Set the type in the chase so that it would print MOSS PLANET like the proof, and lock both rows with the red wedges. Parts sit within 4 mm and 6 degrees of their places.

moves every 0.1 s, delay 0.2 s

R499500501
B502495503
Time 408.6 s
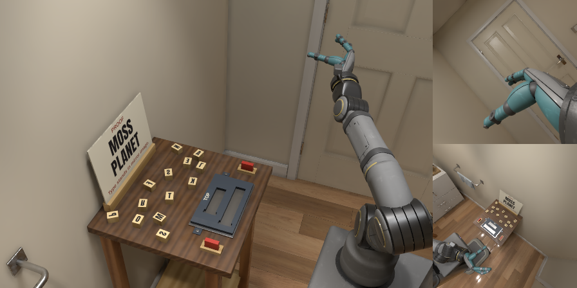C541 R571632501442490580581482556081t513490603i518589604m503590605e583652371

B508484509
R500501504 B515470517
B521459523
B523455525
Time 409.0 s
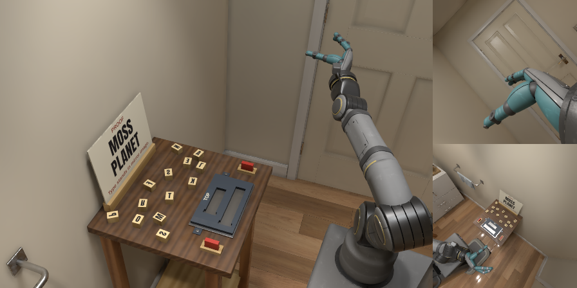C541 R568632506439489579579482558081t513490603i518589604m503590605e584652378

B522458524
B517467519
B510481511
hold
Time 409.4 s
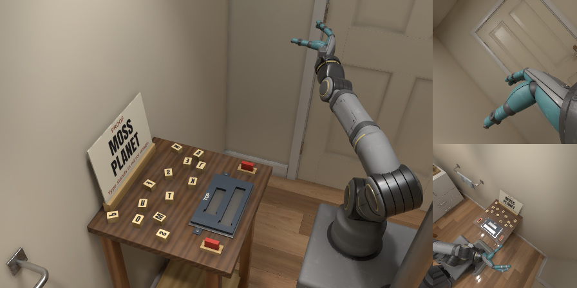C541 R560633525434490574575482564081t513490603i518589604m503590605e585652396

hold
hold
hold
hold
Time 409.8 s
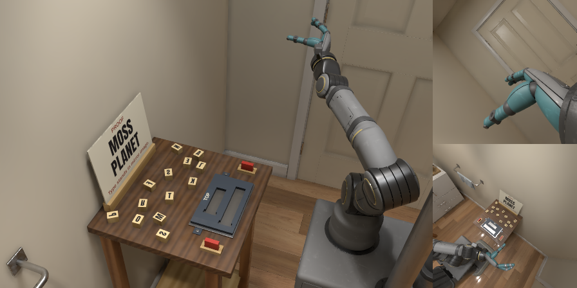C541 R560632524434489574575482564081t513490603i518589604m503590605e585652397

R499498501
R499491501e500491500
R499482501e500482500
R500475501e500475500
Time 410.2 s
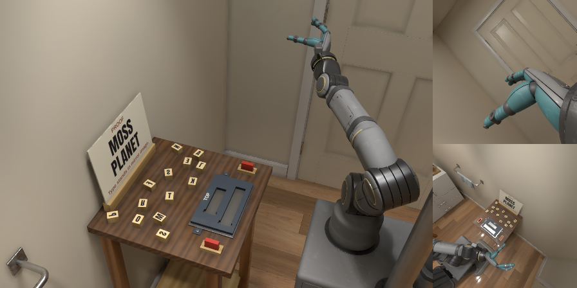C541 R560630525434490574575482564081t513490603i518589604m503590605e585651397

R500472501e499474500
R500473501e500474500
R499478501e501475500
R499488502e501483500
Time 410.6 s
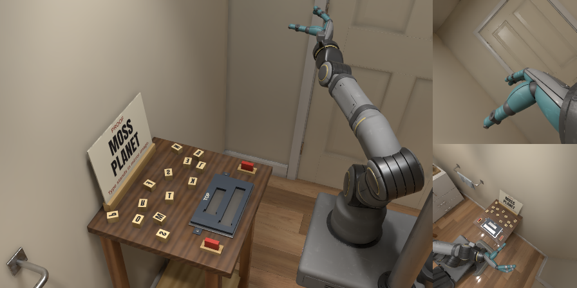C541 R560622525434490574575482564081t513490603i518589604m503590605e585642397

hold
hold
hold
hold
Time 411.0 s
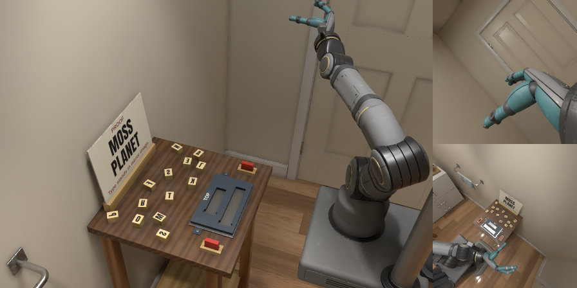C541 R560619525434490574575482564081t513490603i518589604m503590605e585638397

hold
Rm500497500
Ri498500500m500480498
Ri496500500m501457483
Ri495500500m502452463
Rm501468462
Rm501487475
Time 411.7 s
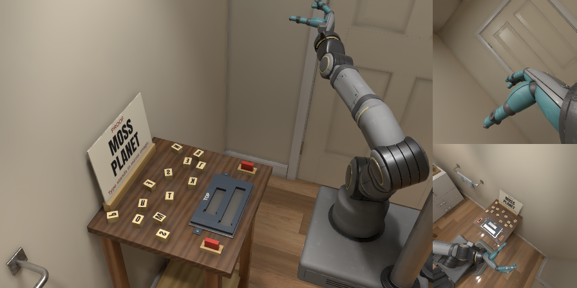C541 R560619525434490574575482564072t513490603i515589604m504559598e585638397

hold
Rm500499495
hold
R498500501m500500497
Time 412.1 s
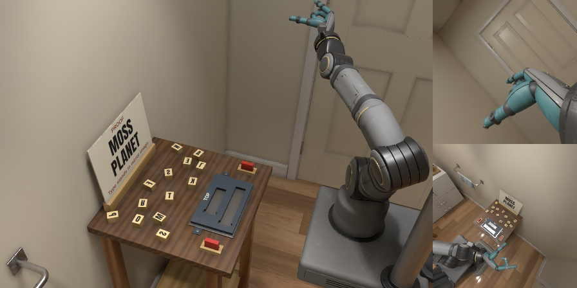C541 R560619525434490574575482564060t513490603i513587604m505537565e585638397

R493501502499498498500
R484501504499496494500
R474503507498493491500
R473510511494491492500
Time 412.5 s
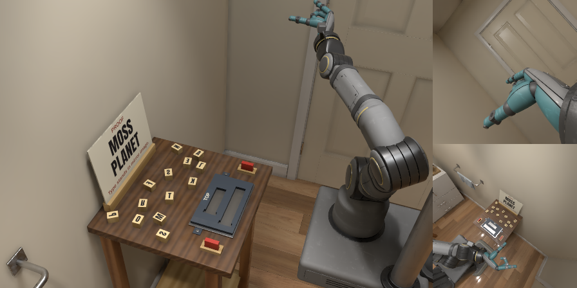C541 R557619525432492573573480566060t513490603i513587604m505537562e586637398

R479522515488490495500e521484522
R484536519481489498500e526483527
R481548520476487499500e526482533
R473560518473485498500e523482540
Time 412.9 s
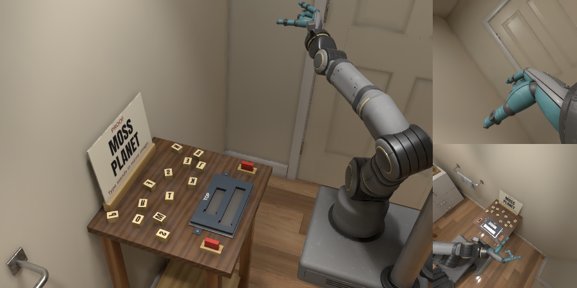C541 R550624529425504566564482575060t513490603i513587604m505537562e592632405

R464569513472481496500e518483546
R455577505471477494500e511485551
R448583495471474492500
R443587484472471491500
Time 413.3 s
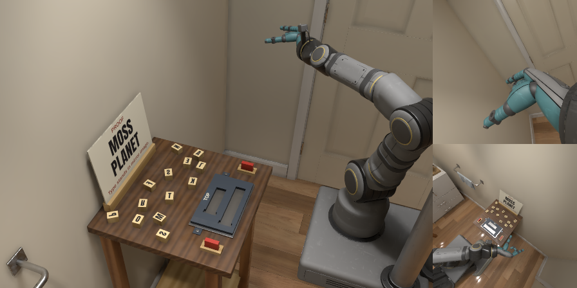C541 R539647534414525544547509588060t513490603i513587604m505537562e600625422

R441588473475469490500
R441585463479467490500
R444581456484467491500e459506543
R449575451488467492500e451510533
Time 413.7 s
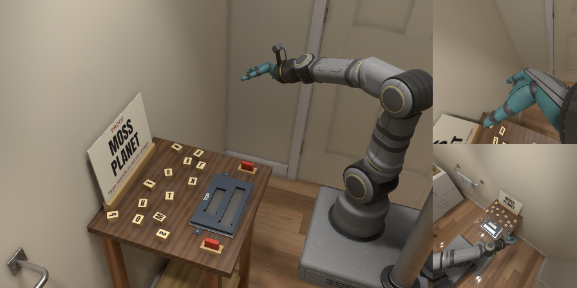C541 R518679526409542499516537592060t513490603i513587604m505537562e593623441

R454568448494468493500e443515520
R460559448499468494500e440518507
R465550451505469496500e441522496
R469541454510470498500e444524485
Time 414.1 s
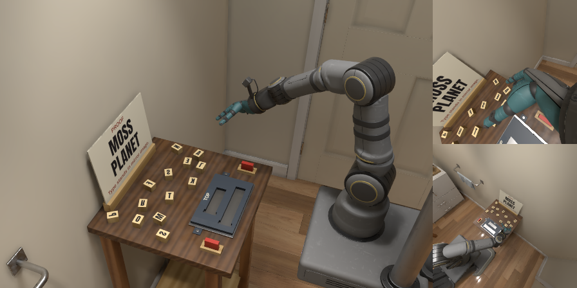C541 R498709504426549454480549585060t513490603i513587604m505537562e574628451

R471533458514472500500e449526475
R473524461517472502500e456527468
R475516464518473504500e464527464
R477508466519474506500e471526462
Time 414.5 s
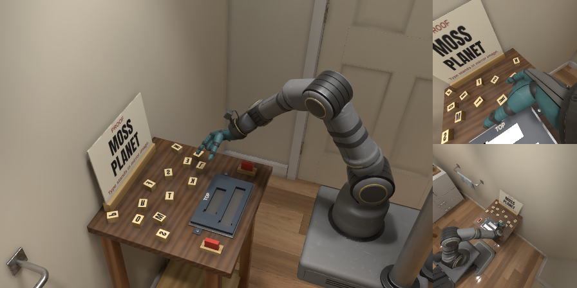C541 R488723488447558439450537578060t513490603i513587604m505537562e555637443

R478503468519476507500e478524462
R480499470518478507500e484522465
R483497474516481507500e490519469
R486496478513485506500e493516475
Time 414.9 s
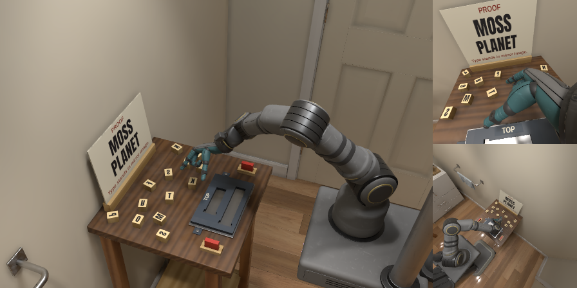C541 R480725476462570440425515565060t513490603i513587604m505537562e545647430

R489496483510489505500e496512481
R493496489506493504500e498507488
R497498495503496502500e499504494
hold
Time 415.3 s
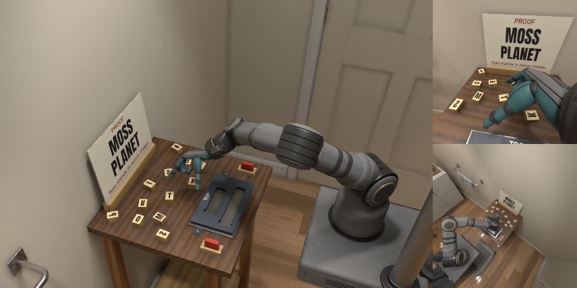C541 R476724469466576445415501553060t513490603i513587604m505537562e544651422

hold
hold
R497502498t500503501i500496501
R491507494t500509501i500490501
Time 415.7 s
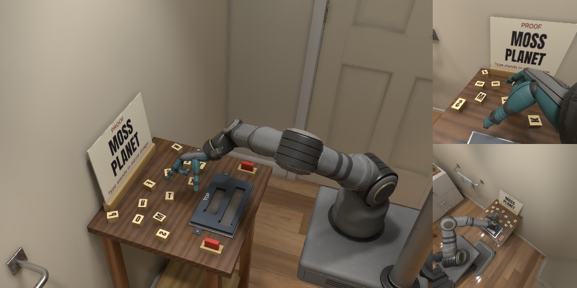C541 R475724469467577445414500552060t513490603i513587604m505537562e543652422

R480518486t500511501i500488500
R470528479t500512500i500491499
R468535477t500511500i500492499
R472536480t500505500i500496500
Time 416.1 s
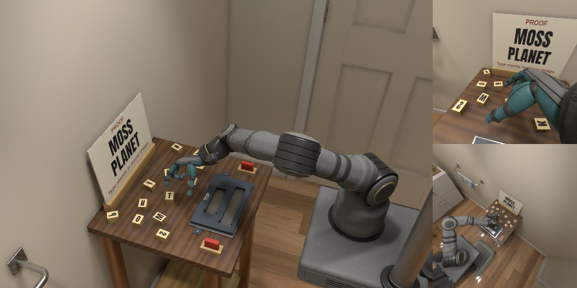C541 R468731463467576445414500551041t513502604i513574605m505537562e541655421

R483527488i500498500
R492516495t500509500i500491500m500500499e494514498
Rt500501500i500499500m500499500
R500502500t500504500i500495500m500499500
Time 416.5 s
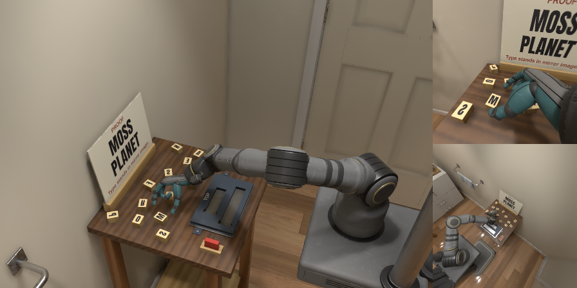C541 R461740459467576445414500552034t513506605i513570605m505537562e537663420

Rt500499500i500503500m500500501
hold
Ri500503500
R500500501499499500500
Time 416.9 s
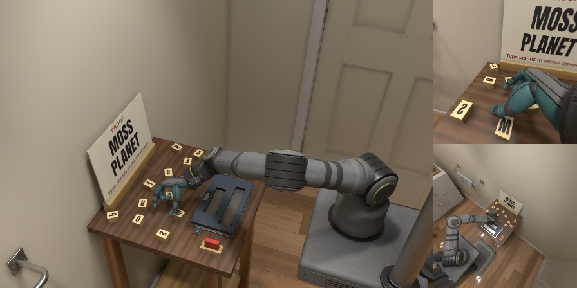C541 R461741459467576445414500552031t513509605i513569605m505536563e537664419

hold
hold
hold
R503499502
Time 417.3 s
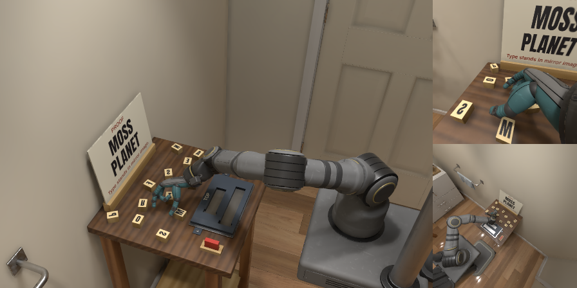C541 R461741459467576444414501551032t513509605i513569605m505537563e537664420

R507499503501500500500
R516499506501498500500
R524499508501497499500
R530500511502497499500
R530500511502497499500
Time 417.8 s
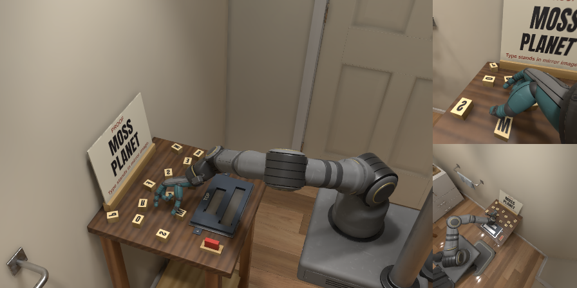C541 R465741460468577444413500550032t513509605i513569605m505537563e538662420

R523500508501497499500
R514499506
hold
R502500502500499500500
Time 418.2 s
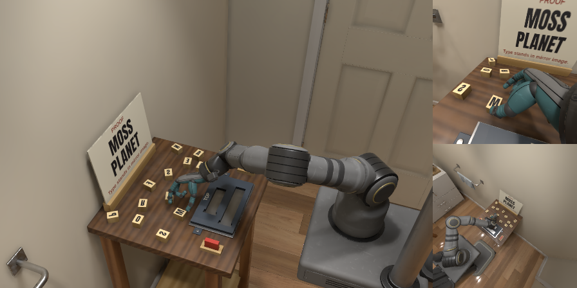C541 R475741463471578445412500547032t513509605i513569605m505537563e538660421

hold
hold
hold
R498507496t500502500i500497500e498506495
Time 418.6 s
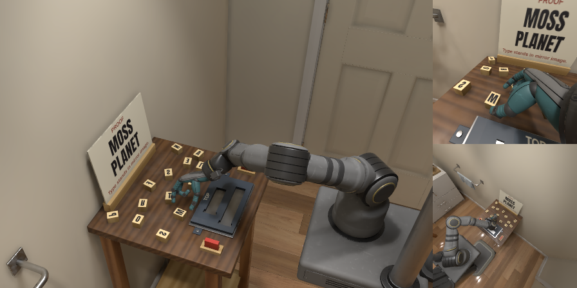C541 R476741464471578444411500546032t513509605i513569605m505537563e538660421

R496513491t500505500i500495500
R495515489i500495500
R496511492t500505500i500495500
R498506496t500504500i500495500
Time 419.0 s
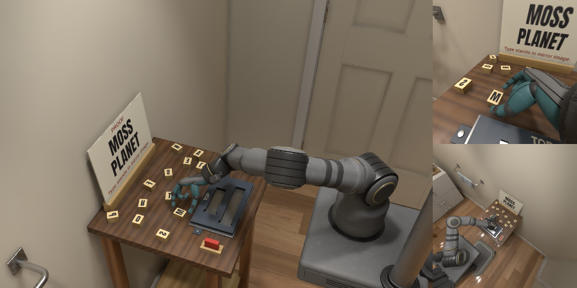C541 R474745461472578444411500546026t513513605i513565605m505537563e537663420

Rt500504500i500495500
Rt500504500i500495500
Rt500504500i500495500
Rt500505500i500495500
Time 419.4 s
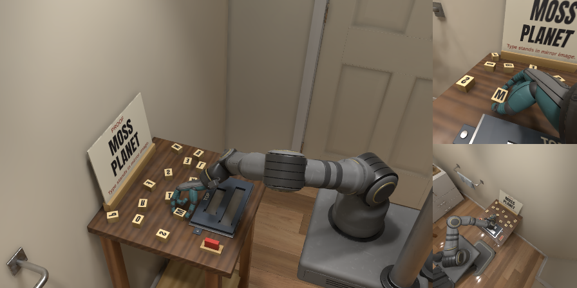C541 R474746460472578444411500546020t513516605i513560605m505537563e537664420

Rt500503499i500497499m500500499
Rt500509498i501491498m500500498
Rt501515496i502486496m500500497
Rt501516496i502485496
Rt501517496i502484496m500500497
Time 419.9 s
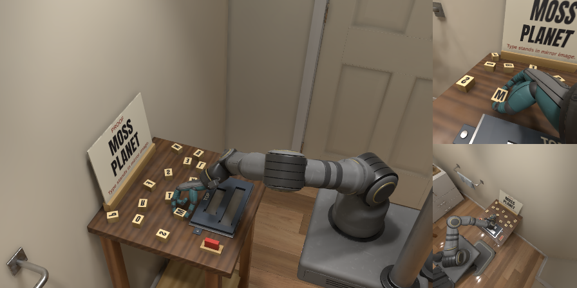C541 R474746460471578444411500546016t513519604i513558605m505537561e537664420

R500497500m500500497
R500493501i502484495
R501484502m500500497
R504476504
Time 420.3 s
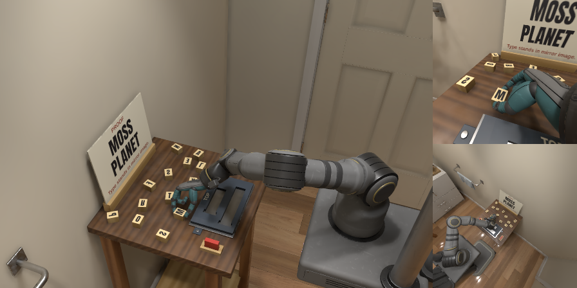C541 R474745460471578444411500546016t513519604i513558605m505537558e537663419

R513473511499499498500
R524476519498497496500m500500498e505486509
R536484530497495494500e499492518
R545492537497494493500e495498526
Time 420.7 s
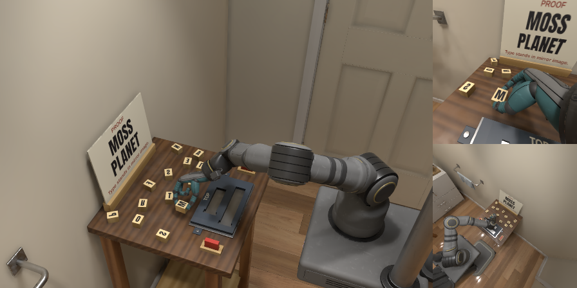C541 R480736464475578443410503544016t513519604i513558605m505537555e540657421

R550497540497493493500m500501498e492502532
R548499539497494493500e492505533
R539500531497495494500e493506528
R527501522498496496500
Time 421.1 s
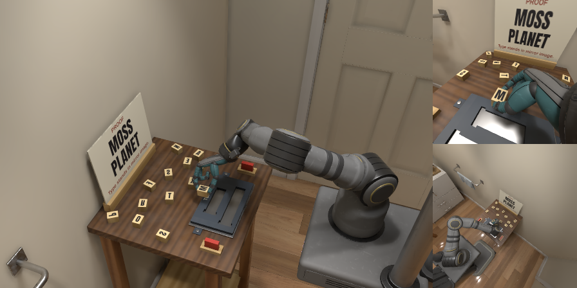C541 R498734478486578439408512537016t513519604i513558605m505538553e538657431

R515502512
R506505506500499499500
R501510502
R500515501
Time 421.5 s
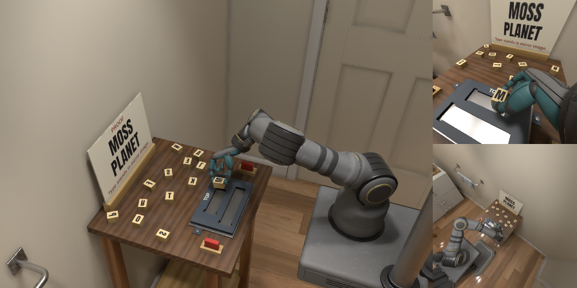C541 R503736482490577437407515534016t513519604i513558605m505538553e537659437

R500514500
R500510500
hold
hold
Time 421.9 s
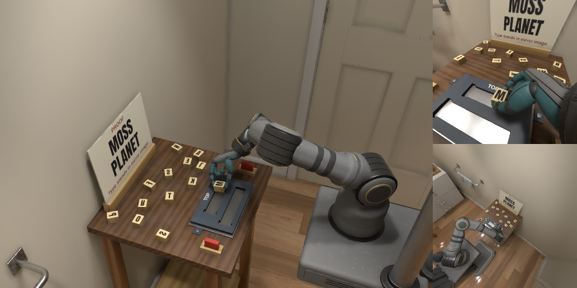C541 R503740482490577437407516534016t513519604i513558605m505538553e536661438

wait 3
R500501501
R501504501499501500500
R501505501499502500500
R500505501
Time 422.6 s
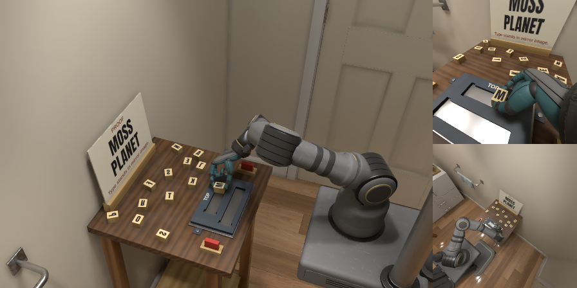C541 R503741482490577437407516534016t513519604i513558605m505538553e535662438

R498503501500501501500
R499503501501500505500t503517496
R501503501503500509500
R503504501504500511500e499503503
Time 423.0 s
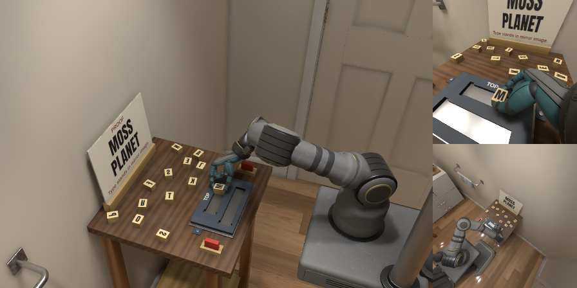C541 R503743482486577437407512536017t513519604i513558605m505538553e535662439

R504505501504500510500
R503505502
R502504502
R501502501500500501500
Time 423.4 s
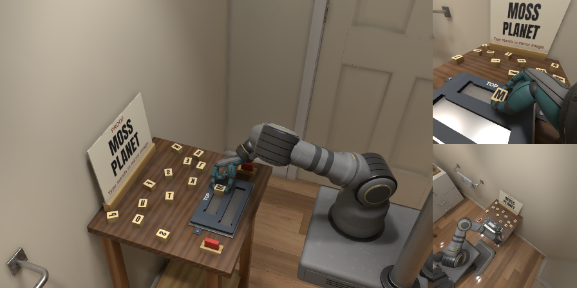C541 R504744483478578441407501536017t514519605i513558605m505538553e535663440

hold
Rt500517496
hold
hold
Rt500509498i501491498
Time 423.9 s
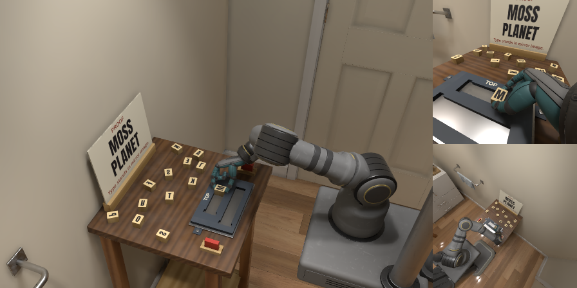C541 R504745483477577441407500536017t514518605i513558605m505538553e535664441

R500499501t500501500i500499500
Rt500499500i500501500
Rt500498500i500501500
R500497500t500498500i500502500
R500493500500501500500t500498500i500502500
R498486499500502500500t500493500i500508500m500499503
R493480496500506500500t500493500i500509500m500499506
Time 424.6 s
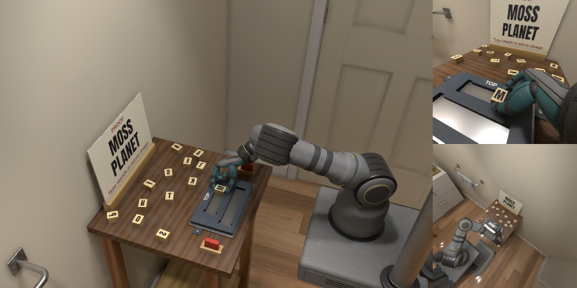C541 R504744483477577441407500536021t514516605i513560605m505538553e535663441

R482482489499515500500t499494500m500498506e510481472
R470488481499525500500m500500506e515479458
R457494473499535501500m500500504e522479445
R449498468499542501500e529481439
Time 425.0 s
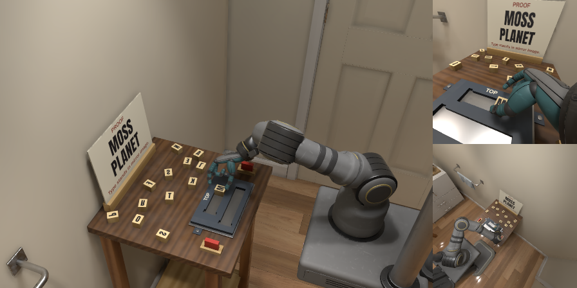C541 R500738481471577444412501547031t513509605i513569605m505536558e538656432

R445499465499546502500m500500502
R445500463499547501500e528506437
R444501461499547501500e522523440
R443501460500547501500
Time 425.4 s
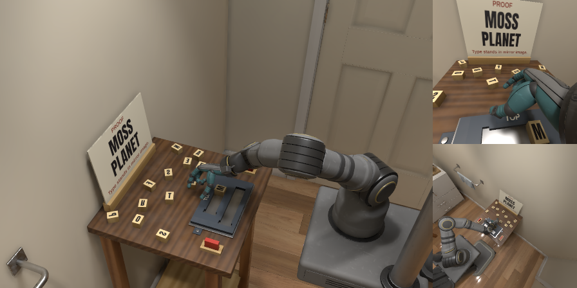C541 R480737470445576465447500585032t513509605i513570605m505536562e548652410

R443501461501547502500e495530481
R446501463501544502500e479529505
R456503472501535503500e472530516
R470507481501525502500e473529519
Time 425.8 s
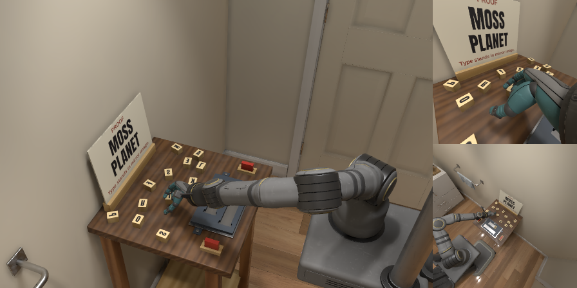C541 R456738456434575505509501600032t513508605i513570605m505536562e548662401

R484508491500514501500e482521514
R493506497e490511509
R498503500500502500500e497504504
R500501500
